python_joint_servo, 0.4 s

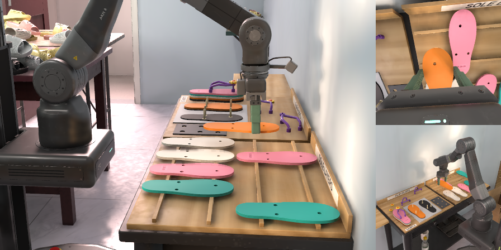R joints 3 40 82 -1 57 -2, 583 -90 83, 3 -1 -100, 0 -100 1, 75. Torso joints 333. Base. Camera 531 -1320 459, -9 95 -30, 100 9 -1
arm.servo_j([0.044, 0.691, 1.427, -0.010, 0.988, -0.040])
arm.gripper.move(0.075)
torso.move(0.333)
base.move(0.000, 0.000, 0.000)

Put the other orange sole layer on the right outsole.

arm.servo_j([-0.149, 0.624, 1.549, -0.013, 0.937, 0.155])
arm.gripper.move(0.069)
